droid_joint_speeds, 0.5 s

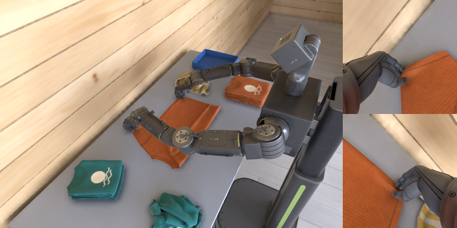R joints 65 38 -75 84 40 -60 53, 642 -182 14, 4 0 -100, 100 0 4, 12, tips 13 26 104, 18 49 106, 3 51 105, -11 52 102, -24 50 92. L joints 70 16 -66 38 58 -47 9, 739 167 13, 3 0 -100, -98 21 -3, 13, tips 12 -24 104, 17 -50 106, 4 -49 106, -10 -54 102, -23 -53 92. Torso joints 656. Base. Camera 53 843 981, 40 -61 -68, -86 -50 -5

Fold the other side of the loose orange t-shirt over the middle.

[-0.01, 0.03, 0.00, 0.06, -0.01, -0.02, 0.02, 1.00, 0.000, 0.009, 0.001, 0.000, -0.017, -0.001, 0.000, -0.015, 0.001, 0.000, -0.014, 0.000, 0.001, -0.016, 0.000, -0.03, 0.09, -0.02, 0.19, -0.06, -0.04, 0.12, 1.00, 0.001, -0.013, -0.001, 0.000, 0.014, -0.002, 0.000, 0.016, -0.001, 0.000, 0.012, 0.000, 0.001, 0.019, 0.000, 0.000, 0.000, 0.000, 0.000]
